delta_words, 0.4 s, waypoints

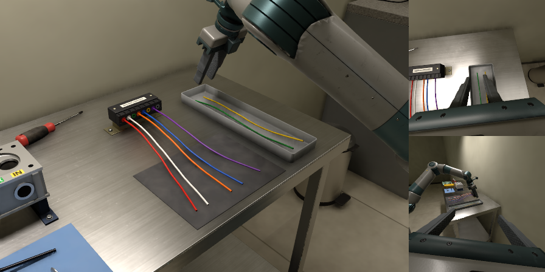R 599 234 1157, -91 32 -26, -24 12 96, 128. L 13 445 982, -30 91 30, 70 0 71, 37. Base. Camera 542, 1 55 84, 100 -3 0

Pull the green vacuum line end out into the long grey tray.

R near 1 tipaway 0 L right 44 up 73 near 47 open 27 B500500500
